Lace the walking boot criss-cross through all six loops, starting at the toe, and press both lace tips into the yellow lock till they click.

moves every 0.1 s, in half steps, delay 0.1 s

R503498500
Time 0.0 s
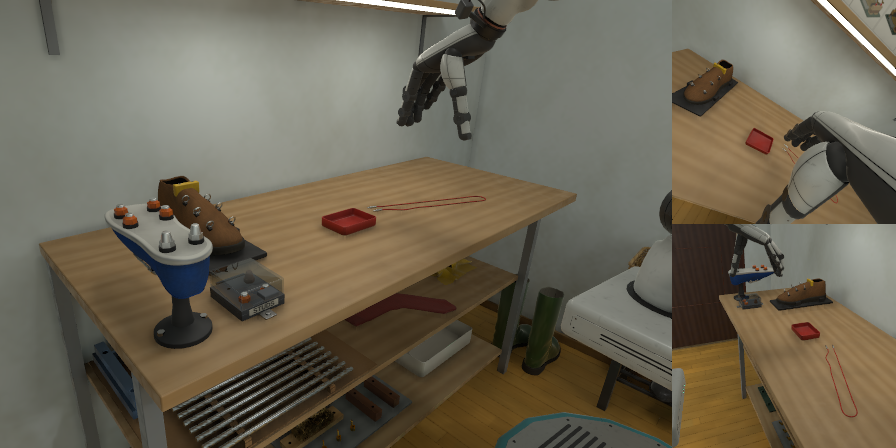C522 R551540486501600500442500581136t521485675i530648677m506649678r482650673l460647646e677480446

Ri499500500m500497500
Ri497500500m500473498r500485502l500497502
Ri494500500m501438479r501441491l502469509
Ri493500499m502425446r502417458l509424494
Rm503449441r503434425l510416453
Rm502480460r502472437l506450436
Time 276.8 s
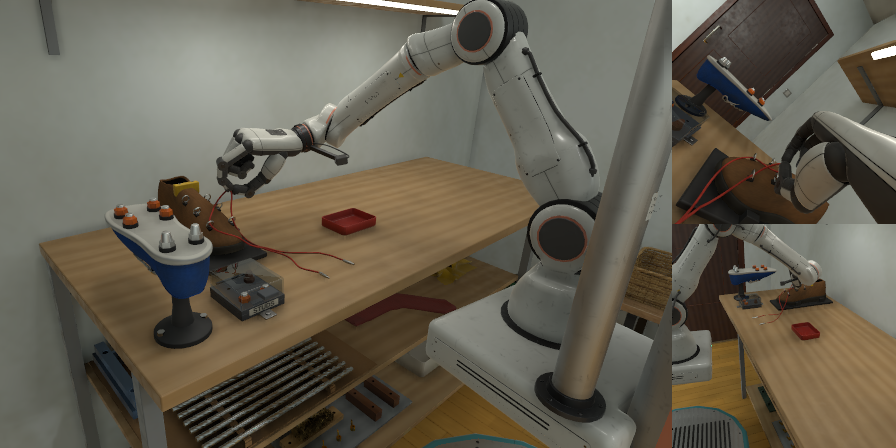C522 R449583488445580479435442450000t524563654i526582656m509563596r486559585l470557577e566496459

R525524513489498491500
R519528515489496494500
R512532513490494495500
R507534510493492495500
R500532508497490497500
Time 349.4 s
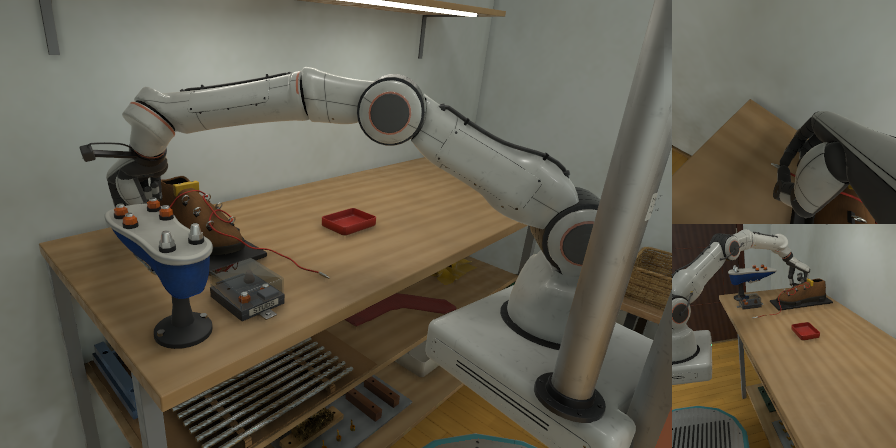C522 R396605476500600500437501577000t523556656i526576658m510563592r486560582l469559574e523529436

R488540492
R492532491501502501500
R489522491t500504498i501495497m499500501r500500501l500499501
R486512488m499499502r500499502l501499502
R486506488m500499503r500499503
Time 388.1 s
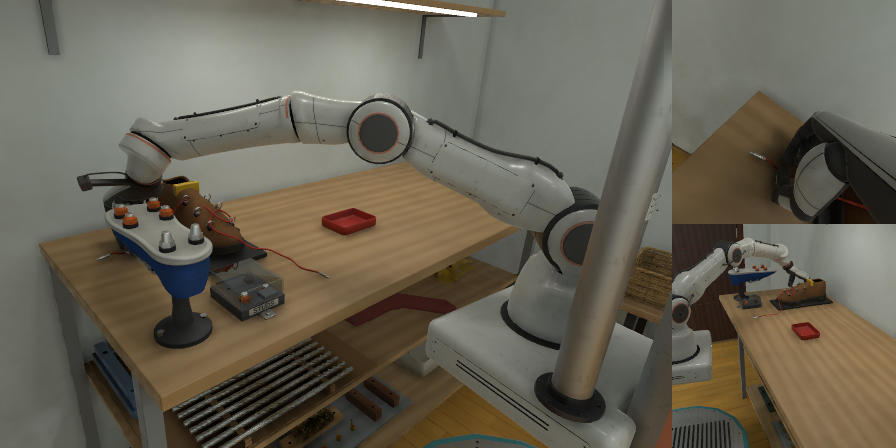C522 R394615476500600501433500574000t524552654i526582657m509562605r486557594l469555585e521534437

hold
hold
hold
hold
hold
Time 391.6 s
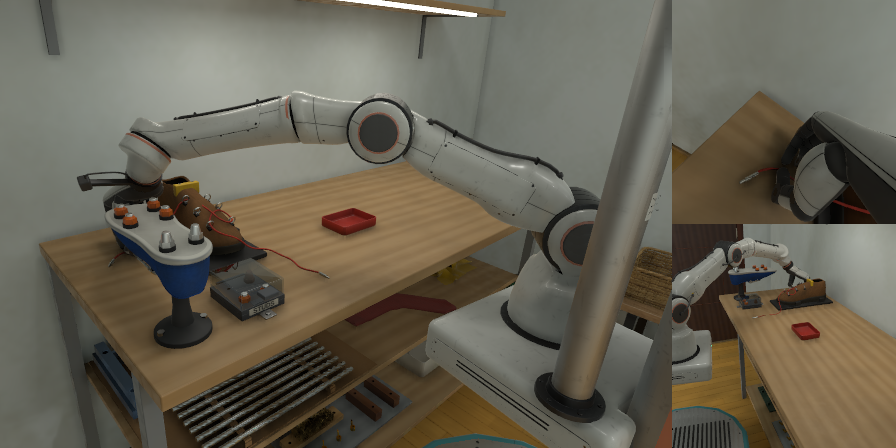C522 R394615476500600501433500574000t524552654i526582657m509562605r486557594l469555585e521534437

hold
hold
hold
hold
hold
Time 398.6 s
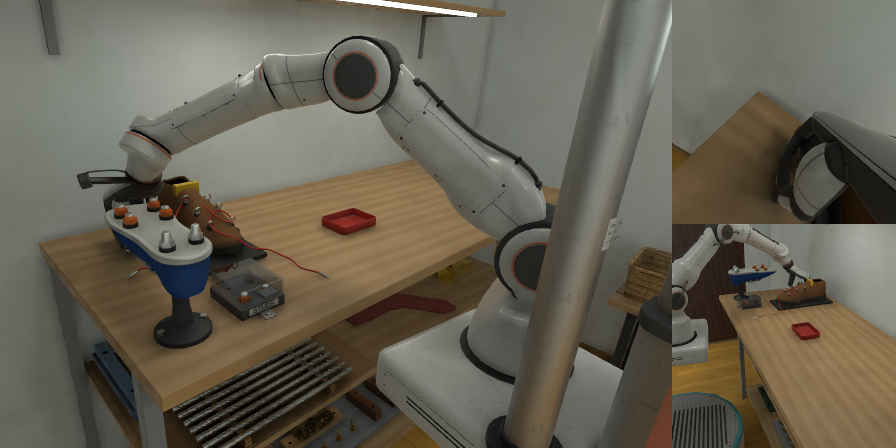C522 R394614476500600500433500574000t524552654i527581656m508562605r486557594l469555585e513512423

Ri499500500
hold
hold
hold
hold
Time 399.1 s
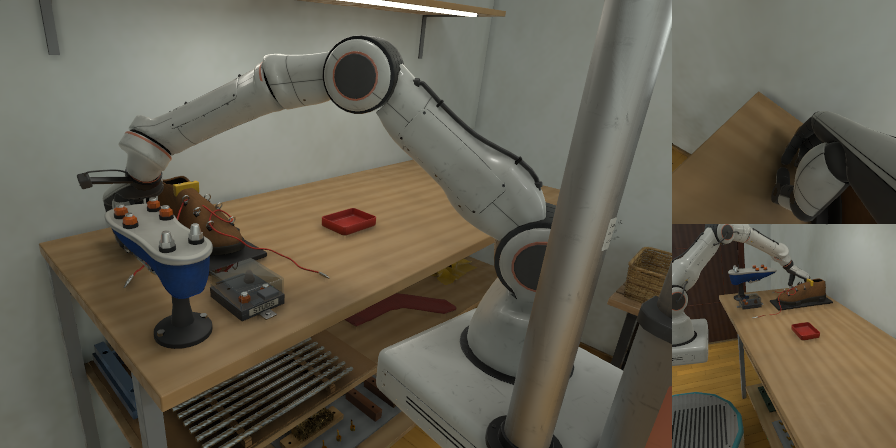C522 R394614476500600500433500574000t524552654i526581656m508562605r486557594l469555585e513512423

hold
hold
hold
hold
hold
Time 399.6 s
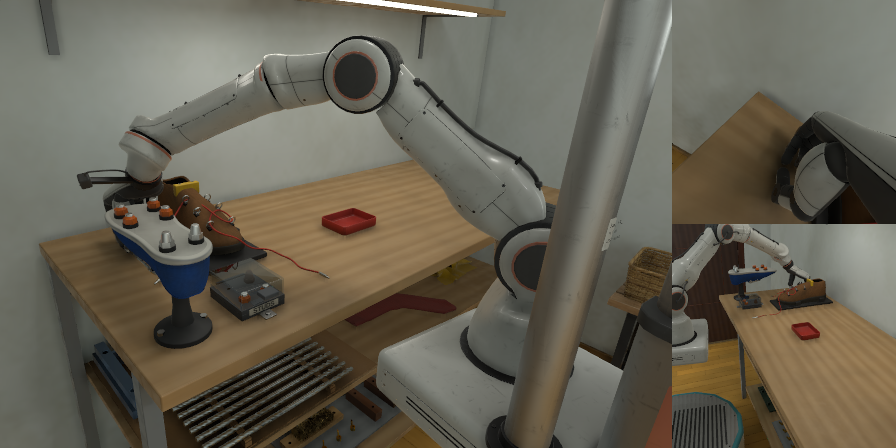C522 R394614476500600500433500574000t524552654i526581656m508562605r486557594l469555585e513512423

Ri501500500
Rm499500500
hold
hold
hold
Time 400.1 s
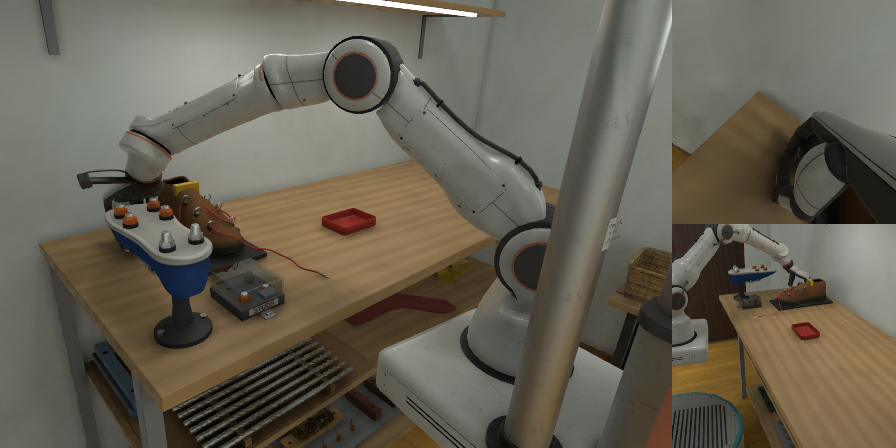C522 R394614476500600500433500574000t524552654i527581656m507562605r486557594l469555585e513512423

hold
hold
hold
hold
hold
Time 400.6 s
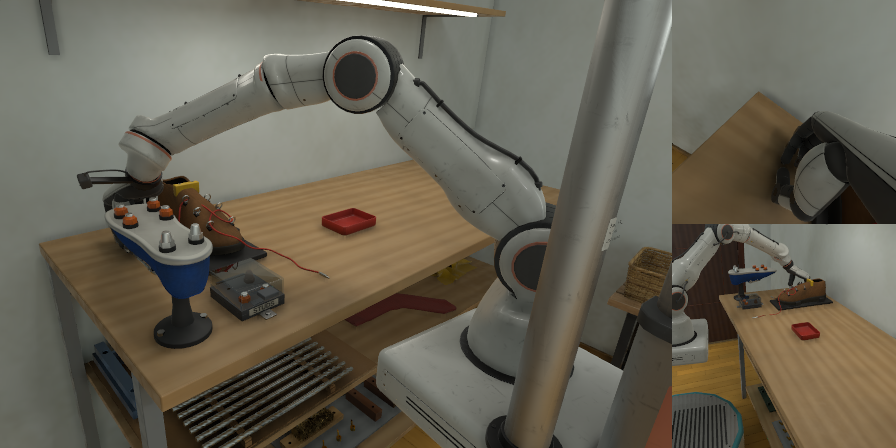C522 R394614476500600500433500574000t524552654i527581656m507562605r486557594l469555585e513512423

Ri499500500m501500500
hold
hold
hold
Ri499500500
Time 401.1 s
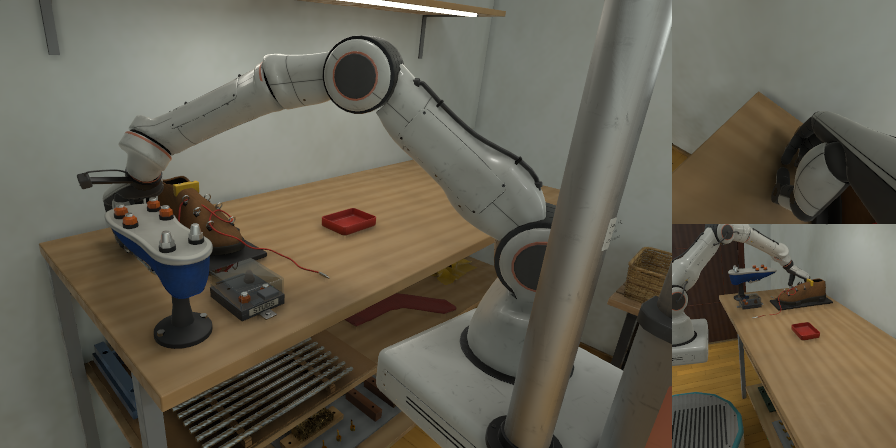C522 R394614476500600500433500574000t524552654i526582656m508562605r486557594l469555585e513512423

hold
hold
R503486500t500496500i499504500
R506470500i500504500
R507448499500498500500
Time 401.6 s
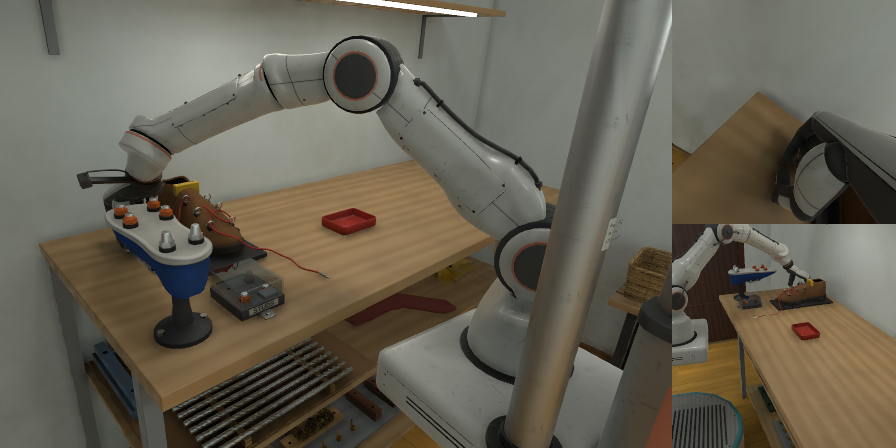C522 R394612476500600501433500574002t524550655i525584656m509562605r486557594l469555585e513511423

R508434500500496500500m499500500
R513422502499490501500
R520422504499482501500
R528420507500470500500
R535426512499462499500
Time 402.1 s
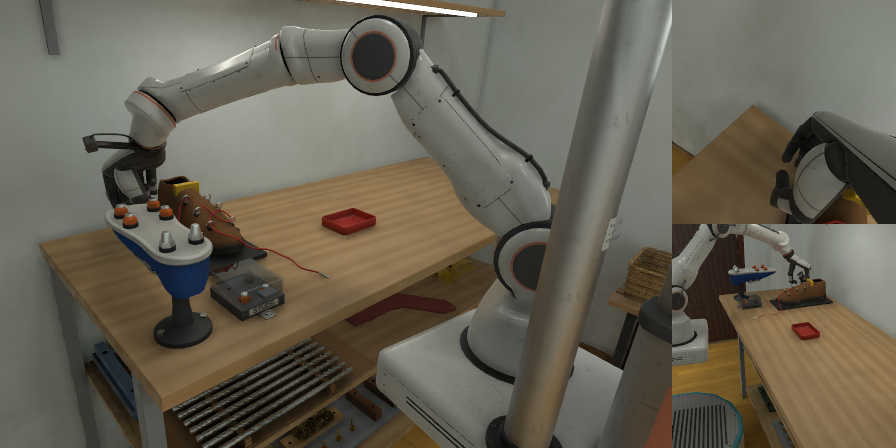C522 R397594477499600501426499567004t524548654i526586656m508562605r486557594l469555585e522503423

R540434512499456499500
R545442511500454500500
R546454509503452500500
R549468507503450500500
R551480505503450497500i501500500
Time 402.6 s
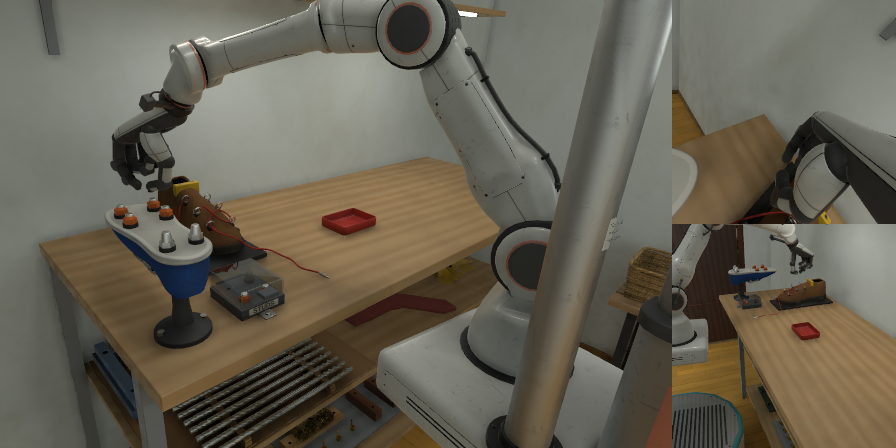C522 R408578479500600504405499530004t524548654i526586656m508562605r486557594l469555585e533496425

R556486506506448497500
R555494504504450499500
R544496504503462500500
R528498501501474499500
R516498499
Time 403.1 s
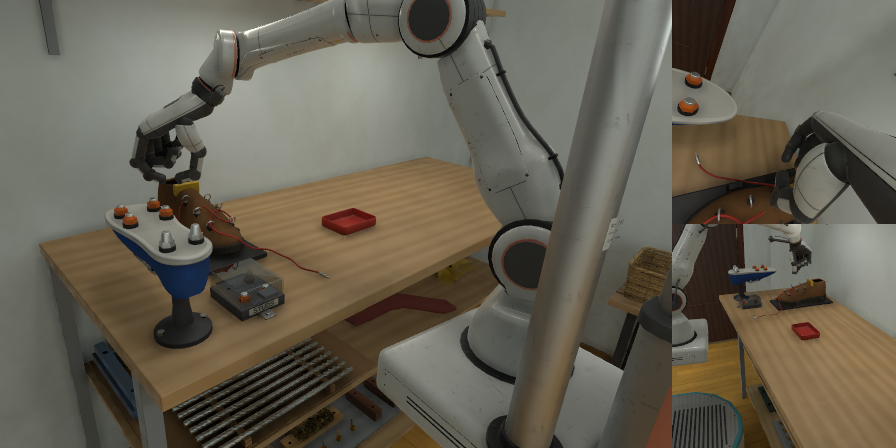C522 R420576481498600509401499488004t524548654i527586656m508562605r486557594l469555585e539493427

Ri499500500m501500500
R503500500499500499500
hold
R503500497i499500500
R503504489497506500500
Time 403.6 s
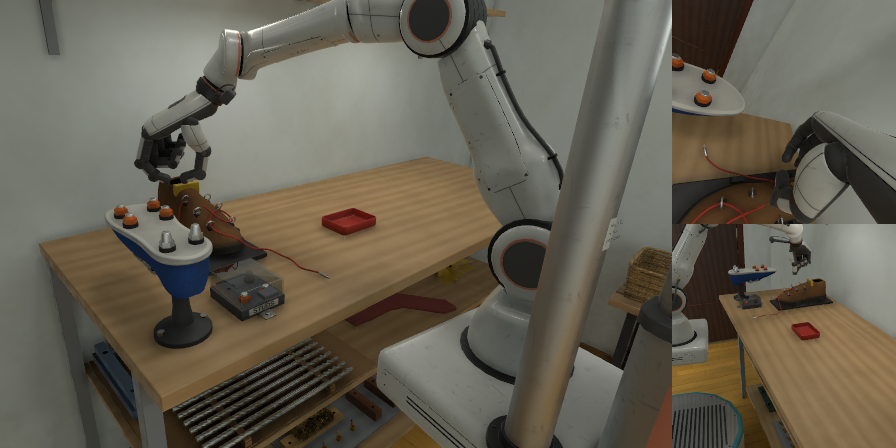C522 R421576481499600509401500485004t524548654i526586656m509562605r486557594l469555585e539493428

R501512475494512500500
R502520458489520499500
R501528445486526499500
R503534441486528499500
R504540442486530499500
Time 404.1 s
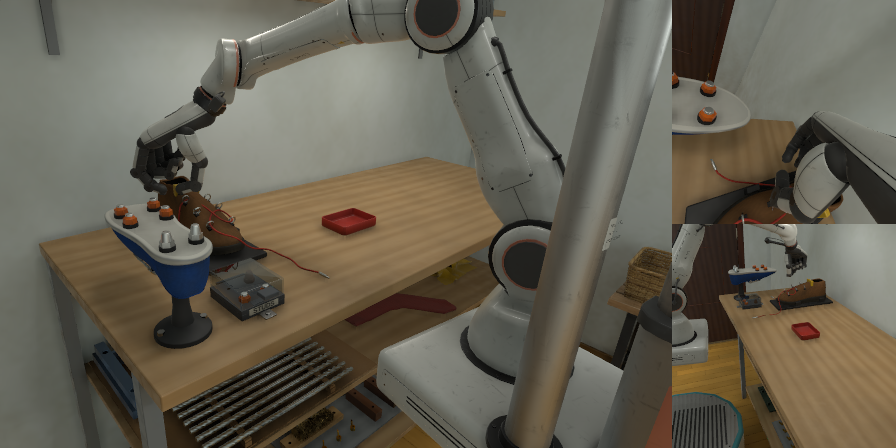C522 R421582470500600499400500502004t524548654i525586656m509561605r486557594l469555585e541491423

R507546451487532501500
R511550455489532502500
R513550461491530502500
R513550467494526503500
R513546472496518501500
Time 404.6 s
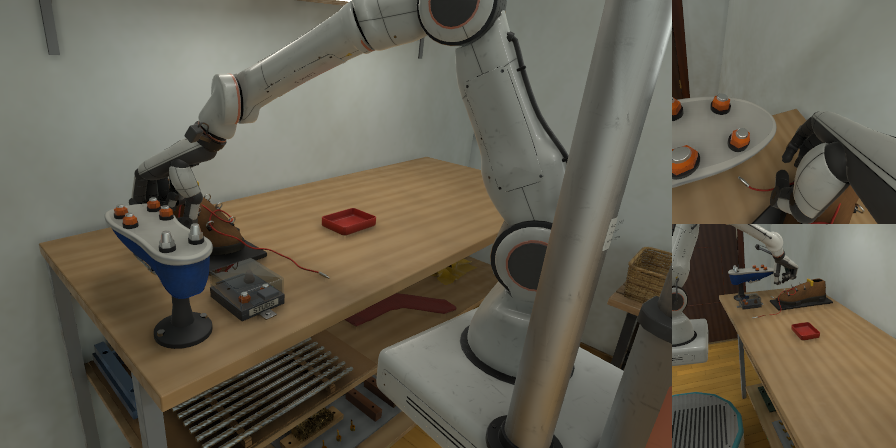C522 R423596457497599489405501531004t524548654i525586656m509561605r486557594l469555585e543489418

R514542479497510503500
R514538482499504501500
R512532486
R508522490
R506514495
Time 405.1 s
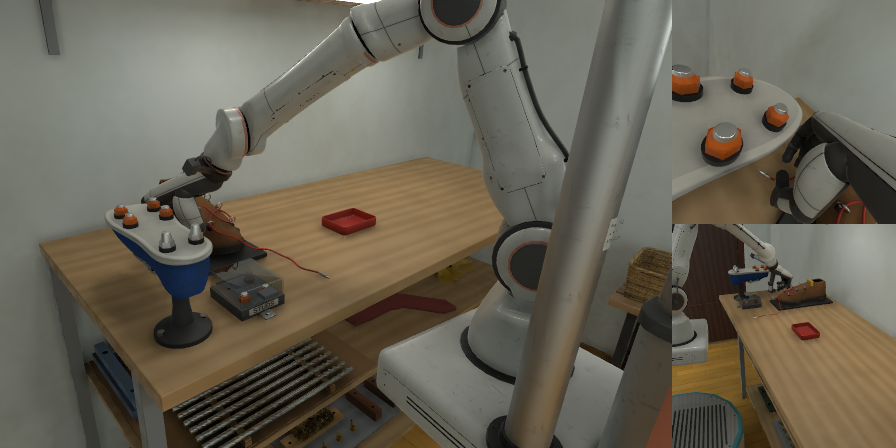C522 R425607452496599487407501538004t524548654i525586656m509561605r486557594l469555585e542489417

hold
hold
hold
R504504499
R504510496
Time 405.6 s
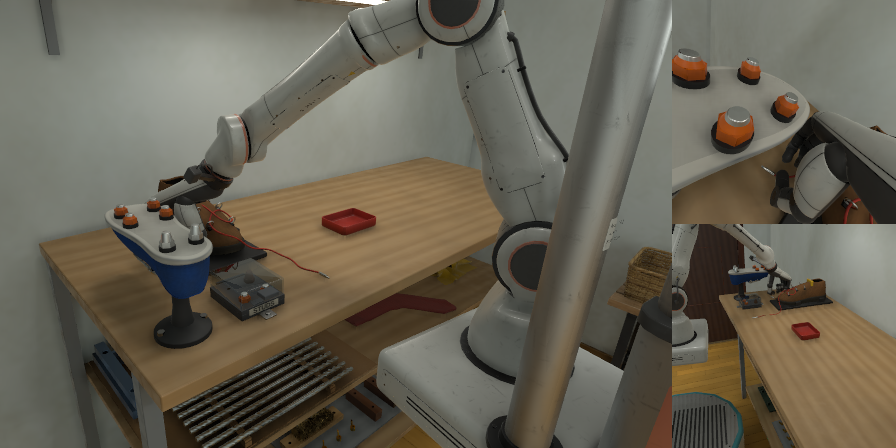C522 R426608451496599487407501538004t524548654i525586656m509561605r486557594l469555585e542489417

R506518495
R504524496501500501500
R504522499
R504516499
R504510499
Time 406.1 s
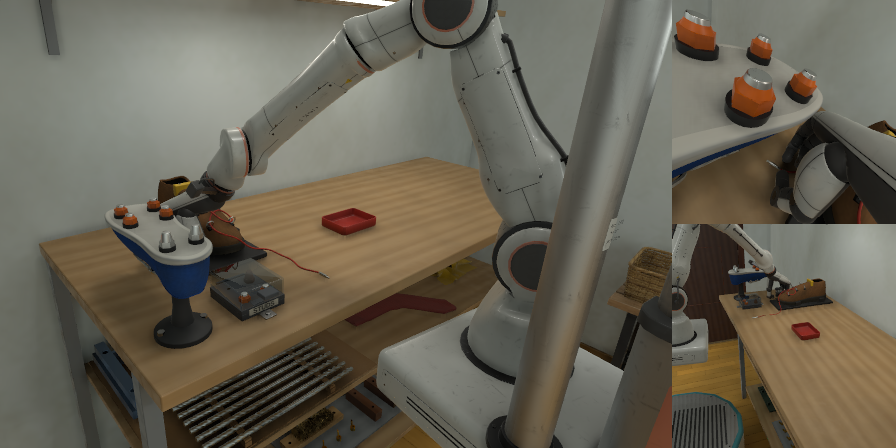C522 R426614451495599488407500538004t524548654i525586656m509561605r486557594l469555585e540490418

R501506499
R501502499
hold
hold
R501498499t500500501
R501494499t500502501i500498501
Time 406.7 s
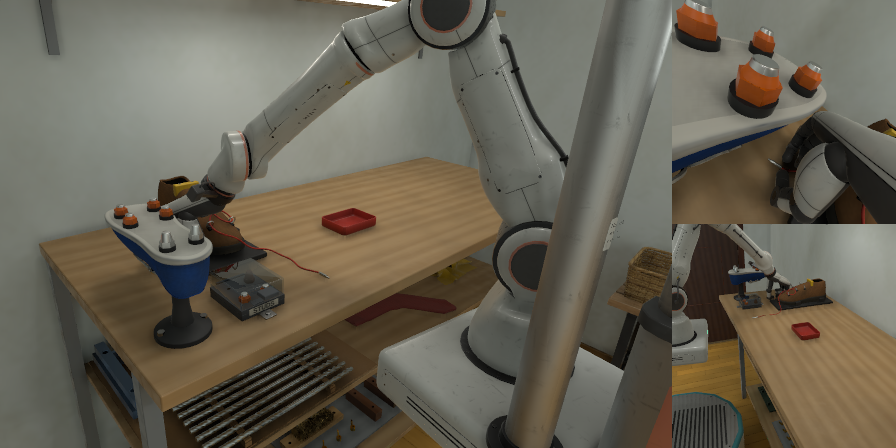C522 R426615450495599488407500538004t524548654i525586656m509561605r486557594l469555585e540490418

Rt500504500i500495500
Rt500505500
Rt500504500i501494500
Rt500503500i501495500
Rt500503500i501495500
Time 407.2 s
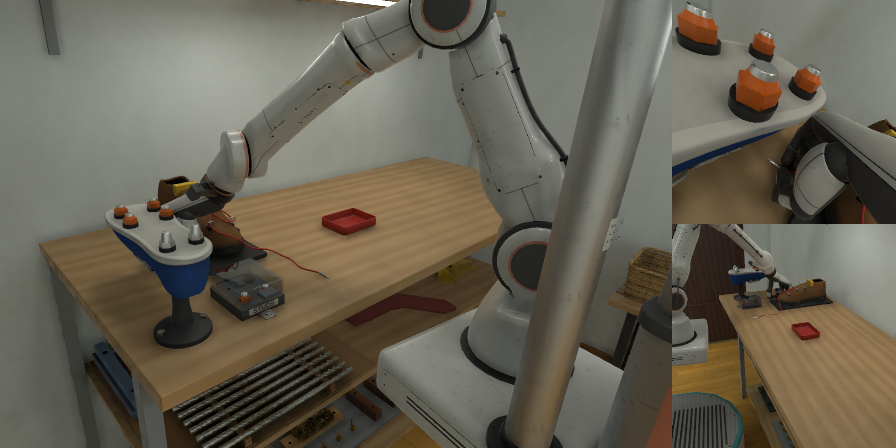C522 R426614450495599488407500538000t524554655i526579657m509561605r486557594l469555585e540490418

Rt500504500i500495500
Rt500504500
Rt500504500
Rt501501499i501497498m500501499r500500499l501501499
Rt501503498i501495498m500500496r500500496l501501497
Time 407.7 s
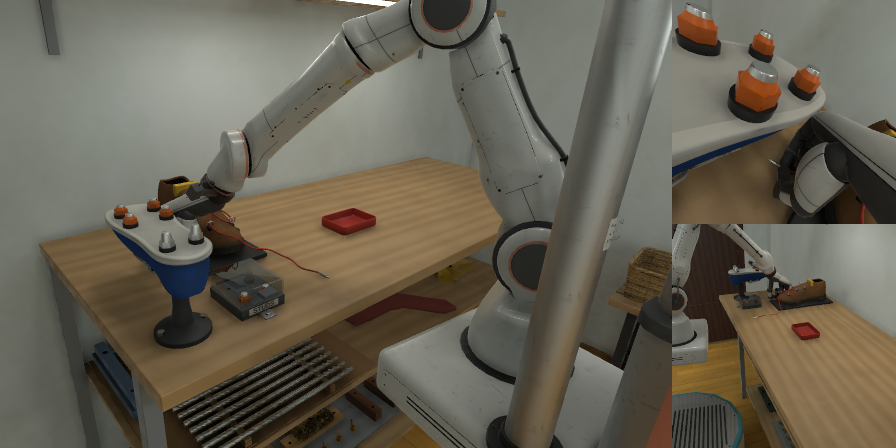C522 R426614450495599488407500538000t524557655i526576658m509562605r486557594l470555584e540490418

Ri501495498m500500495l501501496
Rm500500495r500500496l501500496
Rm500500496r500500496l500501497
Rm500500496r500501496l500501497
R501496499m500501496r500501497l500501497
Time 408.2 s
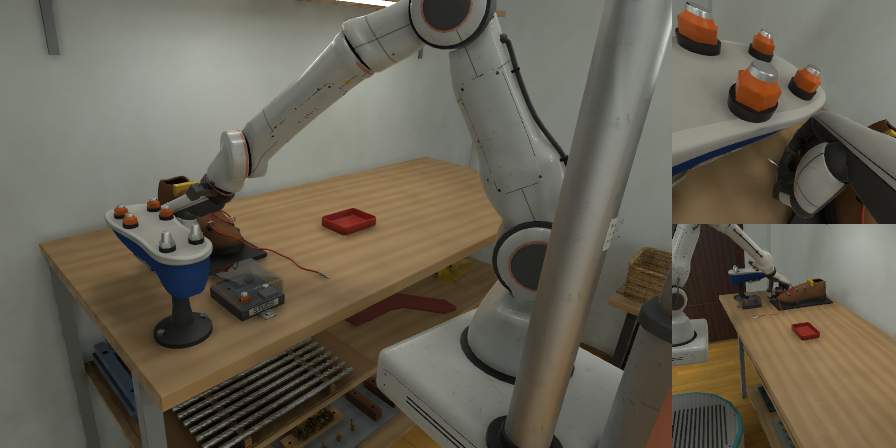C522 R426614450495599488407500538000t525556655i527574657m509562597r486557587l470557578e540490418

R501484501r500501497
R498470504r500501498
R498464504t500504498m500500499r499502498l501500499
R498468504
R500480503m500500499l500501499
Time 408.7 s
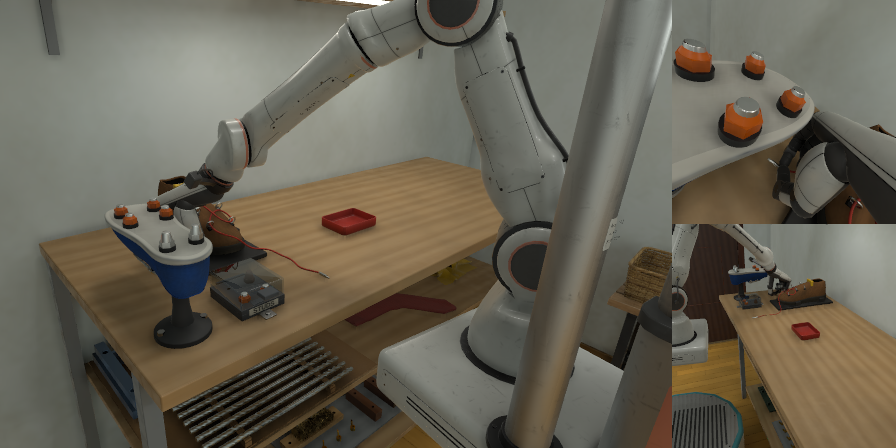C522 R425608451495599488407500538000t524556655i527574657m509563594r486559584l470558576e542489417

hold
Rm500500499r500501499
Ri500495497m500500499l501500499
R503496500m500500499r500500499
R501488504m500500499r500500499
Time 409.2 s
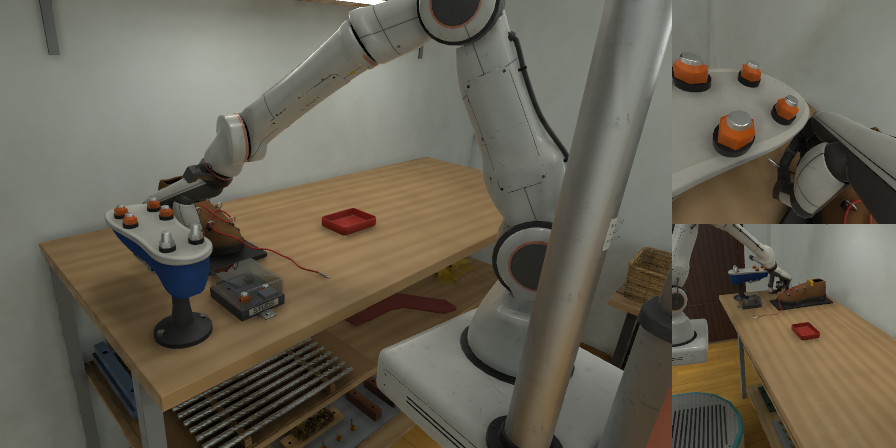C522 R425607451495599488407500538000t524556655i526574657m509563593r486560583l469558575e542489417

R498478513501500499500
R492464524504500499500
R489452532506500497500
R484444542507498496500
R479444546510496496500
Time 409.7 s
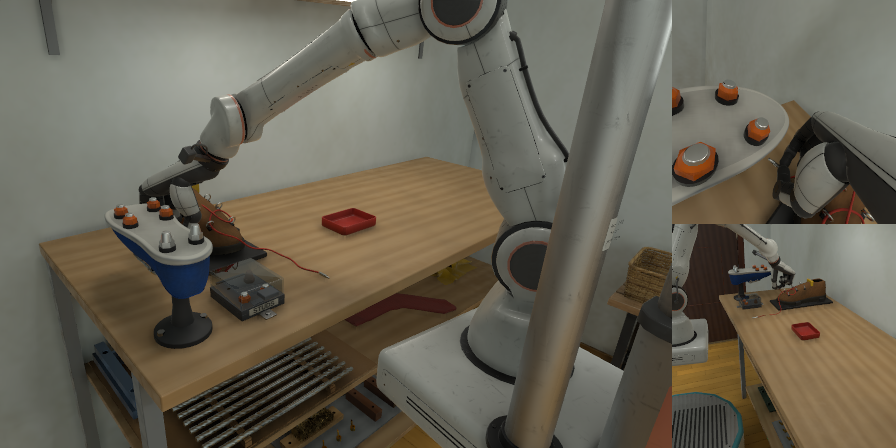C522 R422597459497600492407500537000t524556655i526574657m509563592r486560582l469558574e543489418

R476448548510494496500
R476448554511492498500
R477456556509486498500
R477462558507480499500
R482472557504474502500
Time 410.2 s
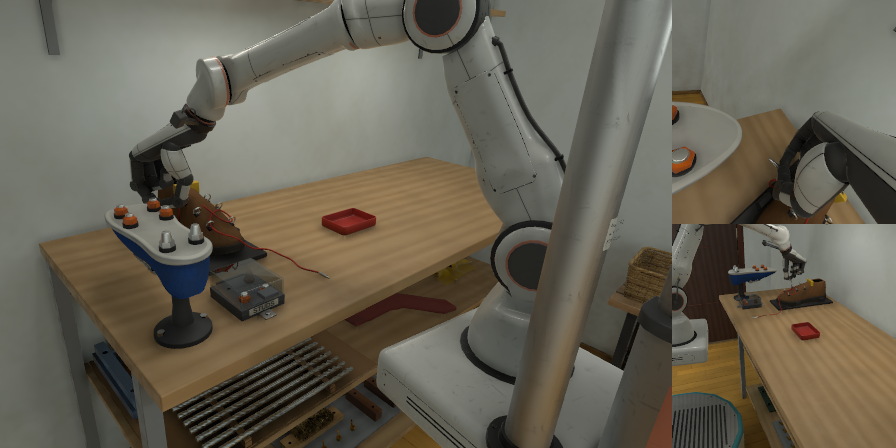C522 R415585476501600500403501524000t524556655i526574657m509563592r486560582l469558574e537493423

R488480552501470501500
R498484545504468502500
R507490534504466502500
R514492525504464502500
R517496522506464503500
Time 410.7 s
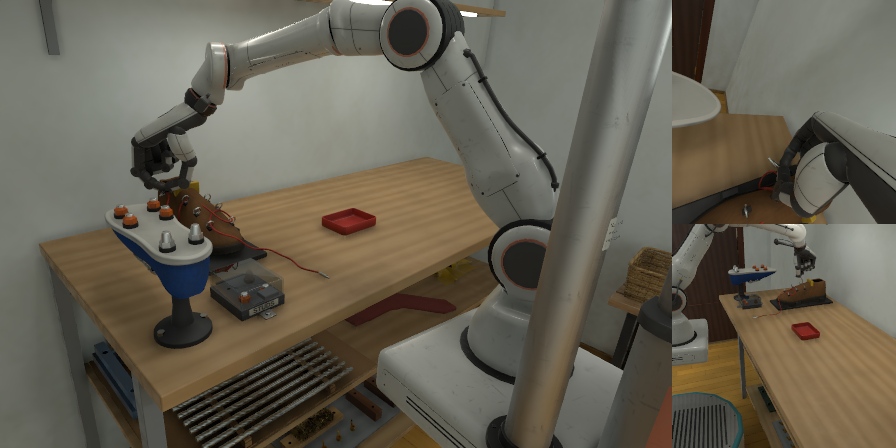C522 R415582486500600504400500495000t524556655i526574657m509563592r486560582l469558574e532499432

R522496521507464502500
R523496520510464499500
R525498518513466499500
R528502515516468499500
R529504511520472498500
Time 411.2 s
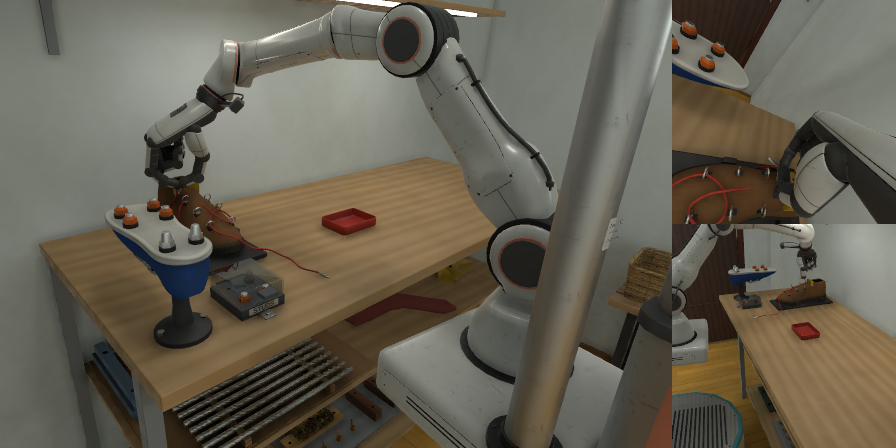C522 R420582491497599515408503462000t524556655i526574657m509563592r486560582l469558574e533501436

R528506504524478497500
R526508490527484497500
R522508480528488499500
R515508478524492500500
R511506485516496499500
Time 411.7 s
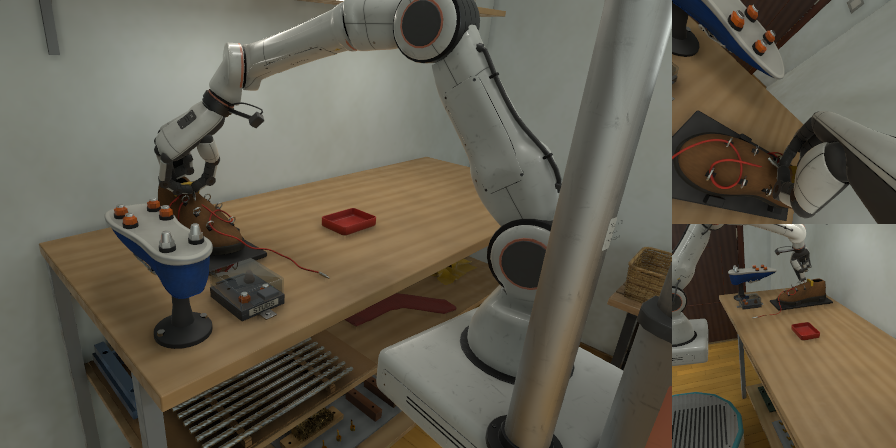C522 R426584490494593538414515451000t524556655i526574657m509563592r486560582l469558574e539494429

hold
R504498496503500500500
R503496500
hold
hold
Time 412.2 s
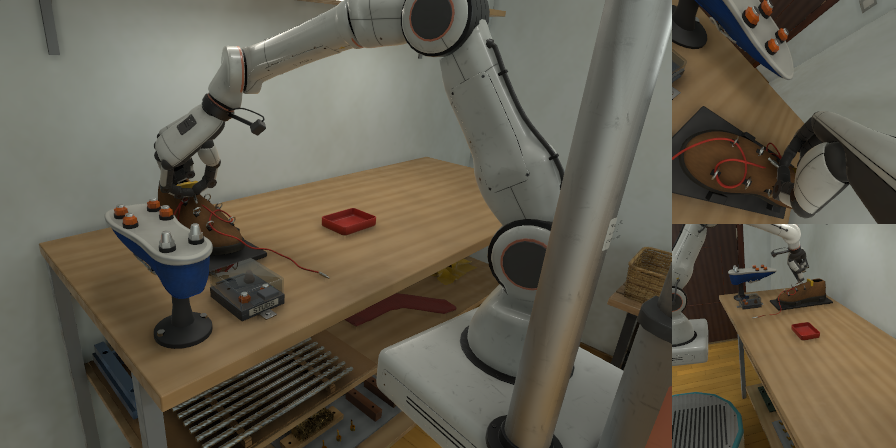C522 R426584490494591541415517451000t524556655i526574657m509563592r486560582l469558574e540493427

hold
hold
hold
hold
hold
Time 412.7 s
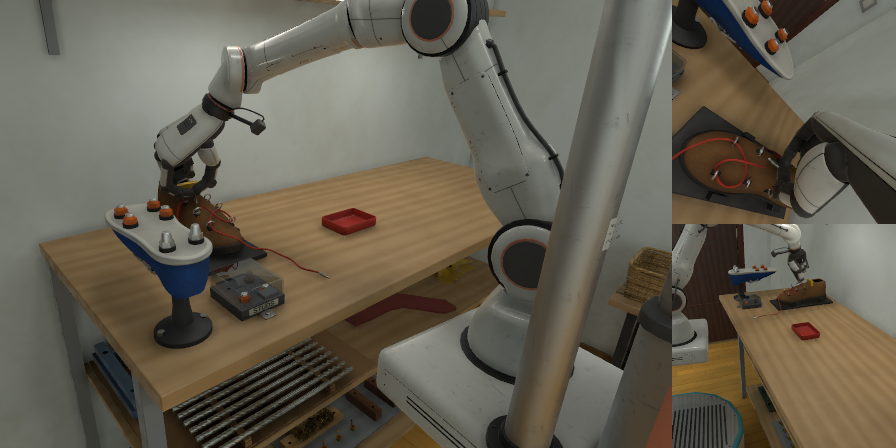C522 R426585490494591541415517451000t524556655i526574657m509563592r486560582l469558574e540493427

hold
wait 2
R502500496497496497500
R500502492497492494500
R501504489499490493500
R502506485498488491500
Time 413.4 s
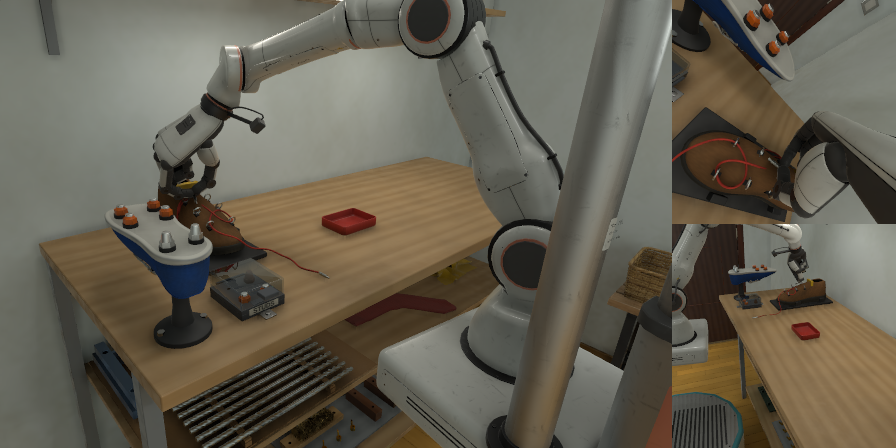C522 R426585488495592540417519447000t524556655i526574657m509563592r486560582l469558574e538494428

R502508485499490493500
R504508486499494496500
R505504490
R505502493
R503500497500500500500
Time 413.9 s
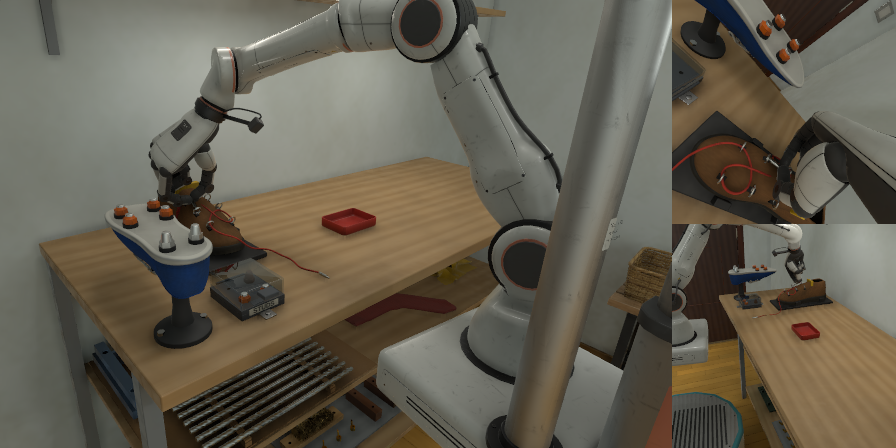C522 R427588485497592538421521442000t524556655i526574657m509563592r486560582l469558574e536495428

hold
hold
R504498499
R504498496
R504498496
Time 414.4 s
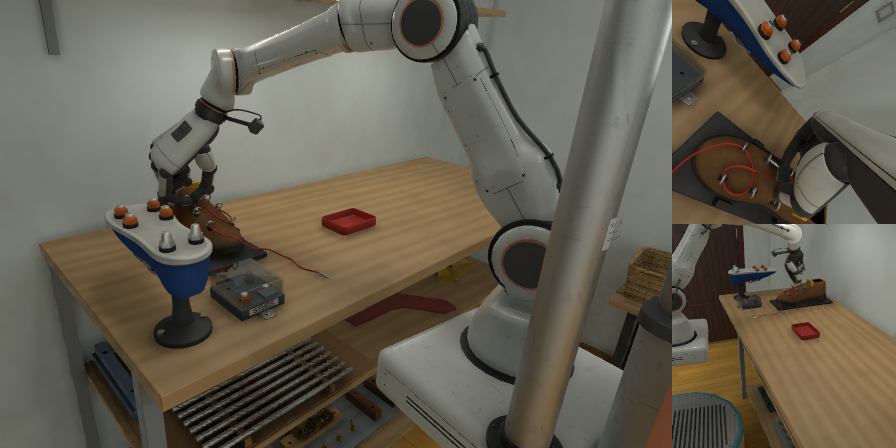C522 R427588485497592538422522442000t524556655i526574657m509563592r486560582l469558574e537495428

R506500495
R507500493
R507500493
hold
R504500499
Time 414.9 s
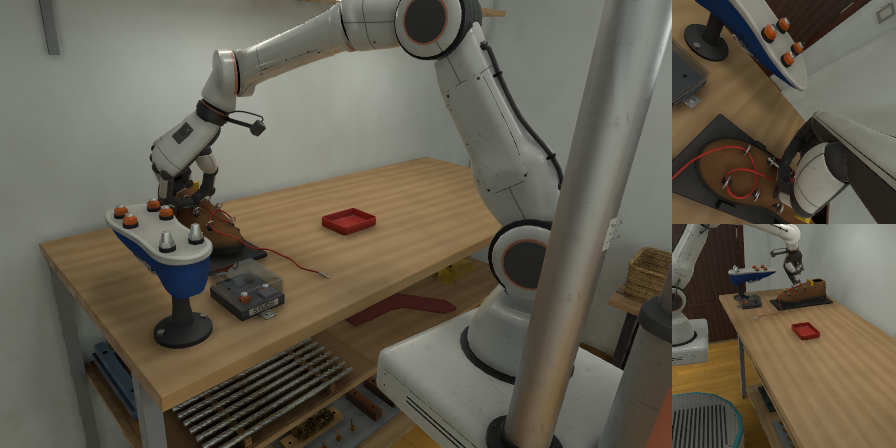C522 R428588483497592538422522442000t524556655i526574657m509563592r486560582l469558574e537494427

R504498499
hold
hold
hold
hold
R503498497
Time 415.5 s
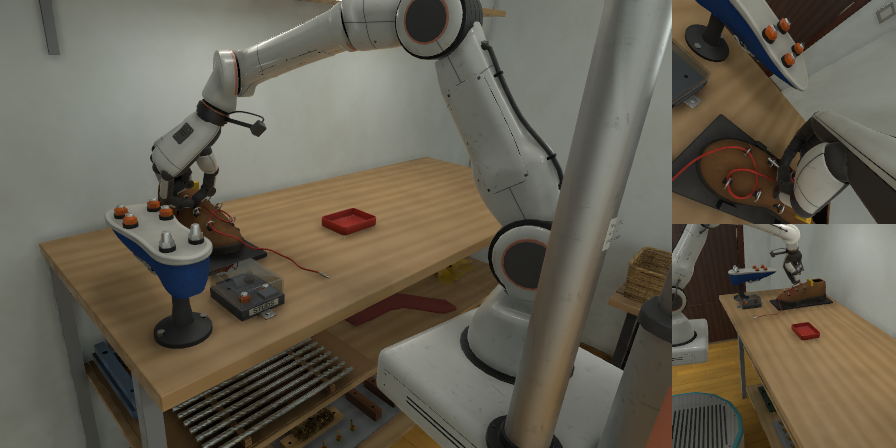C522 R428588483497592538422522442000t524556655i526574657m509563592r486560582l469558574e538494427

R503500497
R504500496
R506502495
R506502492
R506502492
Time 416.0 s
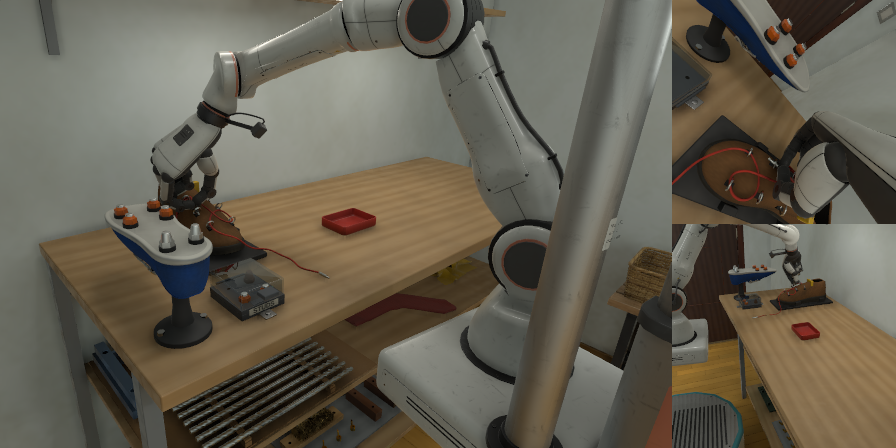C522 R428589482497592538422522442000t524556655i526574657m509563592r486560582l469558574e538493426

R506500495
R506500497
R504498499
hold
hold
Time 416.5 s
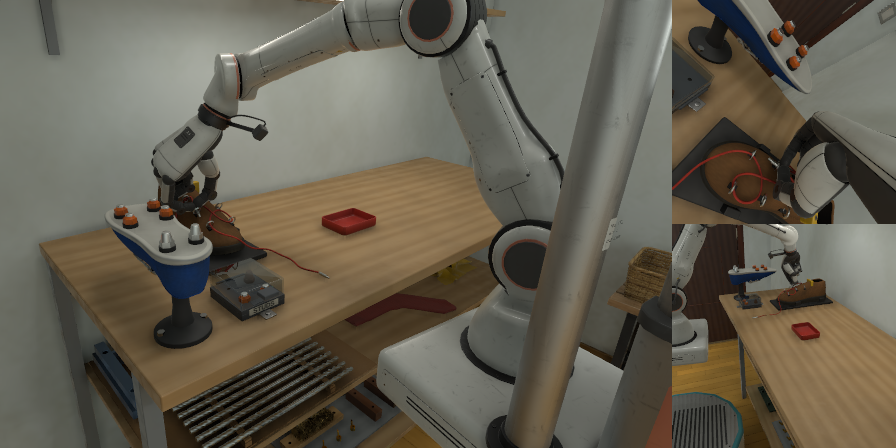C522 R429590481497592538422522442000t524556655i526574657m509563592r486560582l469558574e539493426

Rt501505498i501496498
Rt500502498i500499498m500500503r500499502l501499502
Rt500496499i499506499m500501506l500500504
Rt500492500i499510500m500499506r500498509l500499504
Rm500497507l501496505
Rt500496500i499505500m500498506r500499506l501497505
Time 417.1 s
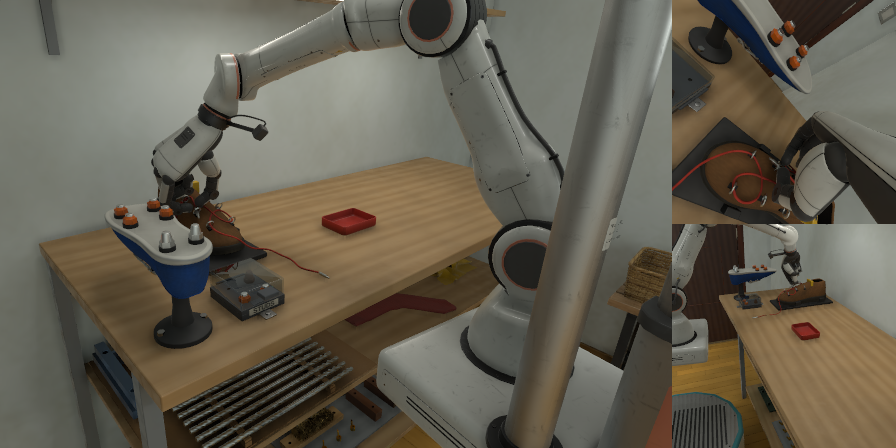C522 R429590481497592538422522442001t524550655i526583657m509561600r486557590l469556580e539493426

Rm499501506r500500503
Rm499501503r500500502
Rm500501502l500501502
hold
hold
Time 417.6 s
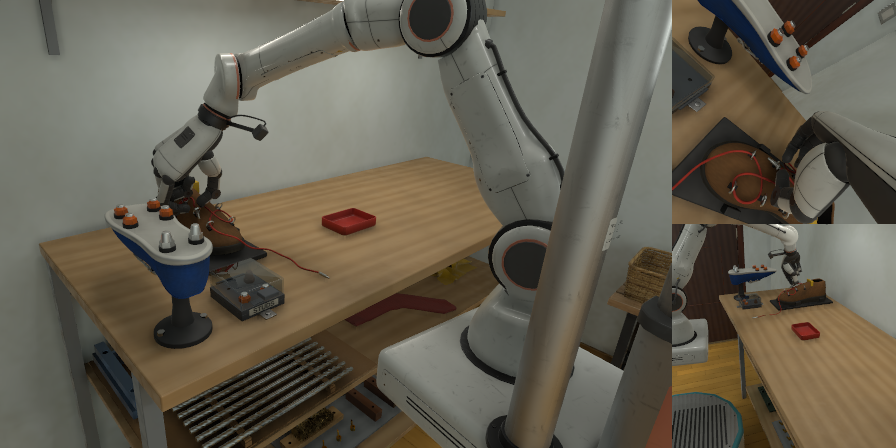C522 R429590481497592538422522442004t524548654i525586657m509561605r486557594l469555584e539493426

hold
hold
hold
hold
hold
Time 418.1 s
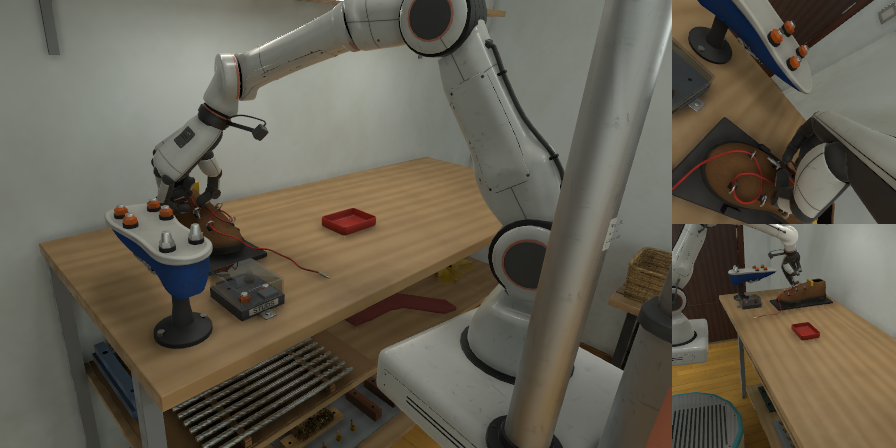C522 R429590481497592538422522442004t524548654i525586657m509562605r486557594l469555584e539493426

hold
hold
hold
hold
hold
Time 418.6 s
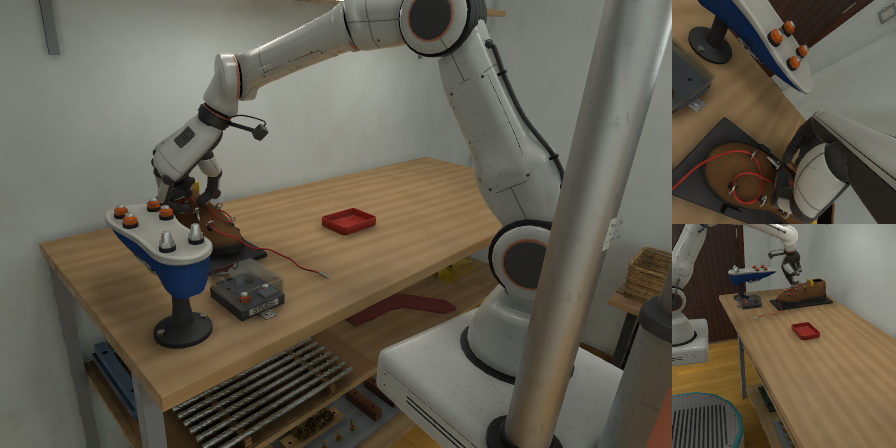C522 R429590481497592538422522442004t524548654i525586657m509562605r486557594l469555584e539493426

hold
hold
hold
hold
R503492497
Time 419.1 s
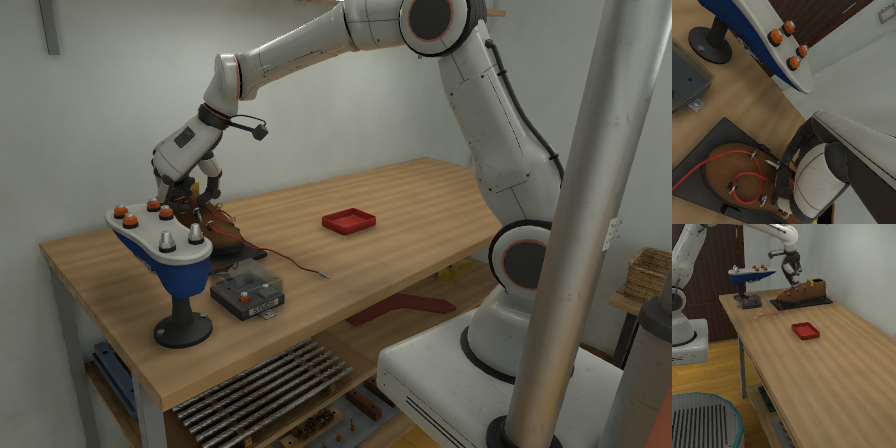C522 R429590481497592538422522442004t524548654i525586657m509562605r486557594l469555584e539493426

R503486494
R506484489504502504500
R509486483507504507500
R514496479514508512500
R514506479518512516500
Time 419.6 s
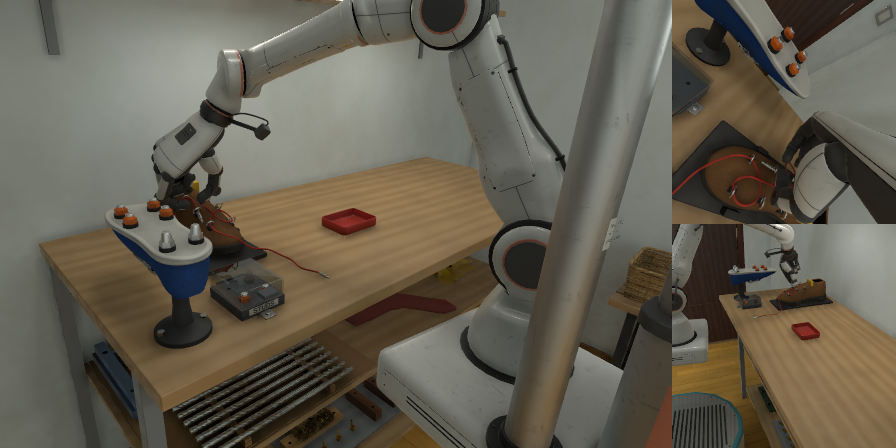C522 R430587478494590544418520446004t524548654i525586657m509562605r486557594l469555584e544489421

R513512485515510516500
R512516492512508513500
R506518500508506509500
R503512506504502504500
R501508507
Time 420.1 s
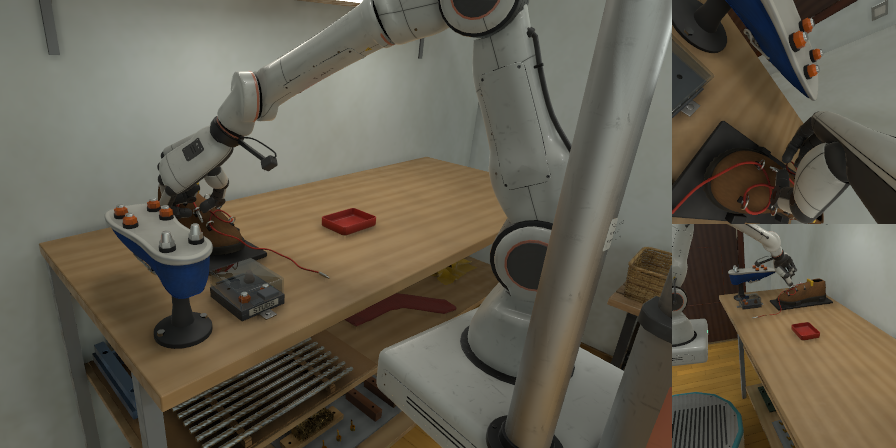C522 R431591477488584553413517454004t524548654i525586657m509562605r486557594l469555584e549486417

R501504504
hold
hold
hold
R503502500506502497500
R503504500510504496500
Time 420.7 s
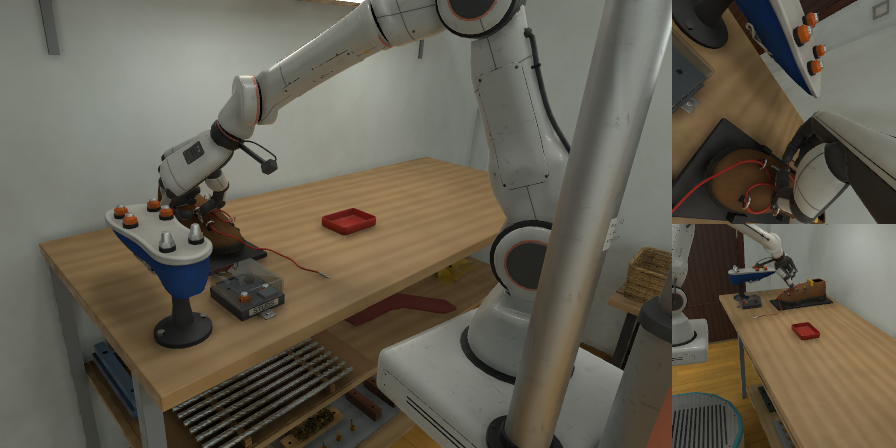C522 R431592478488584553413517454004t524548654i525586657m509562605r486557594l469555584e548486417

R503506500510504496500
R503502500511502498500
hold
R503498497
hold
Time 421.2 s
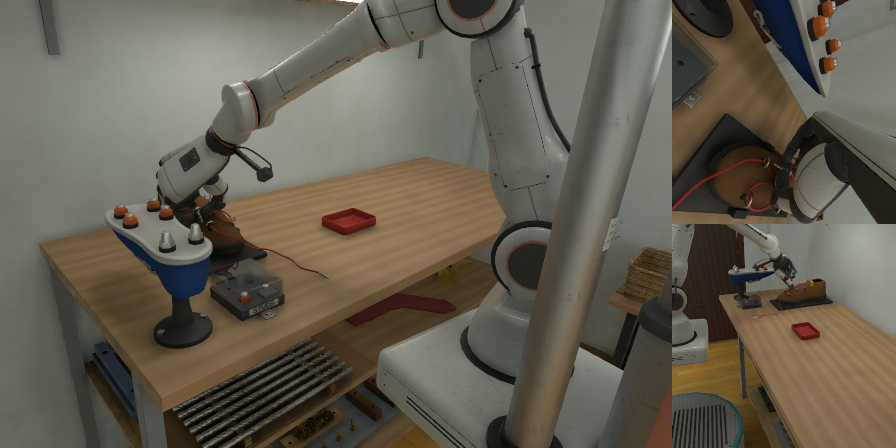C522 R431593479492579560412523457004t524548654i525586657m509562605r486557594l469555584e548486416

hold
Rt500503500i500497500
Rt500505500i500495500
hold
Rt501503500i501495500
